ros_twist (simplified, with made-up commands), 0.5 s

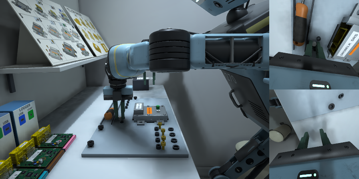R 453 -312 93, 1 0 -100, 100 1 1, 38. L 574 43 30, 0 0 -100, -100 -1 0, 13. Base. Camera 451 759 308, 8 -97 -23, -100 -7 -4

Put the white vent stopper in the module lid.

right_twist: {linear: {x: 0.000, y: 0.000, z: 0.000}, angular: {x: 0.00, y: 0.00, z: 0.00}}
right_gripper: {position: 0.038}
left_twist: {linear: {x: -0.022, y: -0.002, z: 0.096}, angular: {x: 0.00, y: 0.00, z: 0.00}}
left_gripper: {position: 0.000}
cmd_vel: {linear: {x: 0.000, y: 0.000}, angular: {z: 0.000}}
